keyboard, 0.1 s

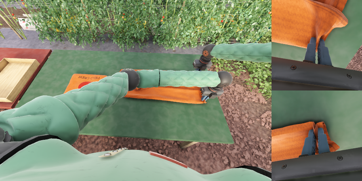R 473 713 634, 0 100 -1, 100 0 -5, 8. L 459 713 404, 0 100 -1, 100 0 -5, 7. Base. Head 8 56. Camera 740, -1 83 55, 100 1 0

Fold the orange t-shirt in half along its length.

R> a2 r9 s1 x2 L> a2 r9 x1
